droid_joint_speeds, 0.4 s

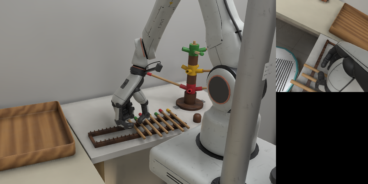R joints 9 23 123 19 53 -119, 440 13 39, -26 -20 -95, 25 93 -26, 5, tips 24 48 155, 26 86 157, 9 61 105, -14 57 94, -30 55 85. Torso joints 539. Base. Camera -327 658 617, 70 -59 -40, -64 -77 2

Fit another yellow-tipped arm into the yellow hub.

[0.01, 0.01, -0.01, 0.00, 0.00, 0.00, 0.97, 0.000, 0.000, 0.000, 0.000, 0.000, 0.000, 0.000, 0.000, 0.000, 0.000, 0.000, 0.000, 0.000, 0.000, 0.000, 0.000, 0.000, 0.000, 0.000]
